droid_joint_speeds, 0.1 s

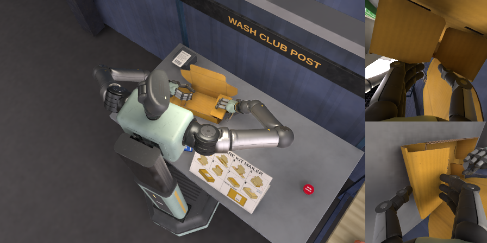R joints 68 58 -103 107 -29 7 40, 461 -128 76, 9 67 -74, -5 75 67, 57, tips 0 -39 145, 23 36 147, 0 36 147, -23 36 147. L joints 45 55 -90 91 -9 42 -37, 454 93 90, 7 -97 -24, 96 13 -25, 29, tips 0 36 149, 23 -8 147, 0 -11 146, -23 -11 147. Torso joints 818. Base. Camera -398 -545 1864, 34 30 -89, 48 -87 -11

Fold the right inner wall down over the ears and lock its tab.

[0.09, -0.23, -0.02, 0.06, -0.33, -0.51, 0.23, 0.55, 0.000, 0.000, 0.000, 0.000, 0.000, 0.000, 0.000, 0.000, 0.000, 0.000, 0.000, 0.000, -0.01, -0.01, 0.01, -0.02, 0.00, 0.02, 0.02, 0.75, 0.000, 0.000, 0.000, 0.000, 0.000, 0.000, 0.000, 0.000, 0.000, 0.000, 0.000, 0.000, 0.000, 0.000, 0.000, 0.00]
